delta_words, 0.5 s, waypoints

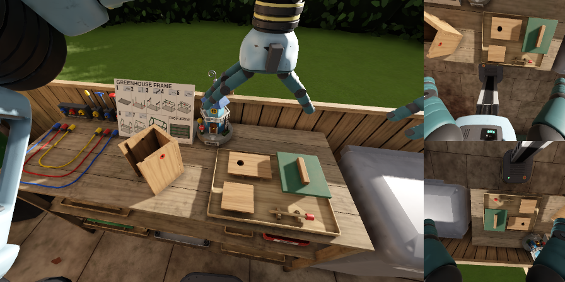R 363 164 167, 0 100 0, -100 0 7, 112, tips 19 -94 113, 19 94 113, -19 94 113, -19 -94 113. L 85 192 270, 0 100 0, 100 0 -7, 112, tips 19 95 113, 19 -94 113, -19 -94 113, -19 94 113. Base. Head 4 47. Camera 651, 0 73 68, 100 0 0

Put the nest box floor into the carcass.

R right 13 down 66 away 53 tipaway 14 ccw 14 tipleft 21t500499499i500501499m500501499r500499499 L right 0t500500500i500500499m500500499r500500499 B500500500
